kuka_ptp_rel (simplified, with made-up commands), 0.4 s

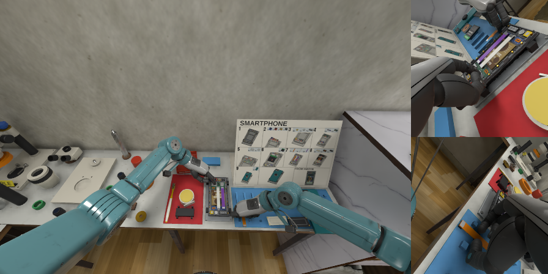R joints 30 43 -61 98 73 -47 -58, 354 -137 -3, 9 1 -100, 0 100 1, 5, tips 17 32 106, 18 62 108, 7 43 71. L joints 43 4 -33 54 60 -75 -75, 491 35 30, 0 -3 -100, 5 100 -3, 0, tips 33 -78 95, 29 -110 121, 5 -40 64. Torso joints 370. Base. Camera 129 3 647, 72 2 -70, 3 -100 0

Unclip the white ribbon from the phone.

R: PTP_REL {A1 1.07, A2 0.72, A3 0.31, A4 2.29, A5 -0.22, A6 -2.05, A7 2.61}
R: GRIP(5.4)
R: SET_thumb({thumb_x -0.1, thumb_y -1.5, thumb_z 0.0})
R: SET_index({index_x -0.1, index_y 1.2, index_z 0.0})
R: SET_middle({middle_x 0.0, middle_y 0.2, middle_z 1.3})
